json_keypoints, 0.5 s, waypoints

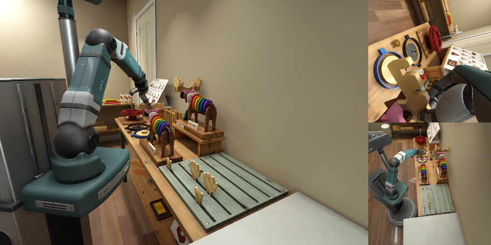R 67 657 1054, 41 28 -87, -56 83 0, 4, tips 14 37 125, 24 55 126, 6 57 125. Base. Camera 437 -452 1254, -12 96 -26, 99 13 3
{"arm": {"points": [17.3, 623.8, 1157.7, 73.7, 646.8, 1053.6, 60.2, 666.9, 1053.5], "thumb": [14.4, 36.7, 124.7], "index": [24.1, 55.4, 125.8], "middle": [6.0, 56.6, 125.2]}, "base": [0.0, 0.0, 0.000]}

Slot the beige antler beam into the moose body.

{"arm": {"points": [17.0, 623.1, 1150.5, 72.2, 647.9, 1046.4, 61.0, 664.4, 1046.3], "thumb": [15.7, 46.2, 121.7], "index": [22.8, 50.4, 124.0], "middle": [6.1, 52.3, 123.3]}}
